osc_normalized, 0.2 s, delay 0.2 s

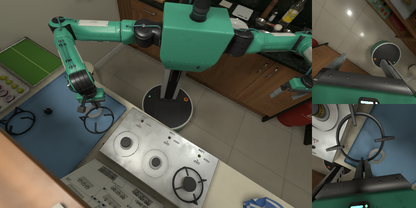R 415 -458 171, 0 -1 -100, 19 -98 1, 6. L 312 503 245, 0 0 -100, 0 -100 0, 110. Base. Camera 726 -186 833, -46 4 -89, -6 100 7

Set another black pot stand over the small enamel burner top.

[0.154, 0.252, 0.015, -0.001, -0.004, 0.020, 1.00, 0.000, 0.003, -0.001, 0.000, 0.000, 0.000, -1.00, 0.000, 0.000, 0.000]
